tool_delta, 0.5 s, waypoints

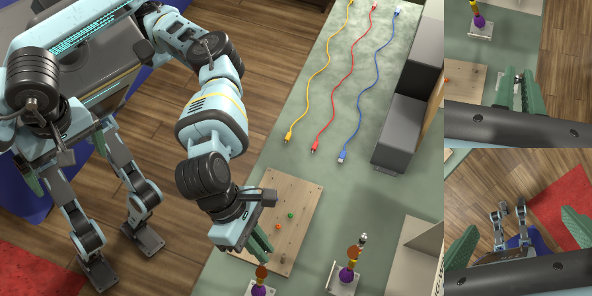R -257 734 498, 0 100 0, -75 0 -66, 110. L 73 903 426, 52 82 -26, -44 -1 -90, 11. Base. Camera 1142, 0 81 59, 100 1 0

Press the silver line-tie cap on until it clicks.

R501500500 L494500510500499500489 B500500500
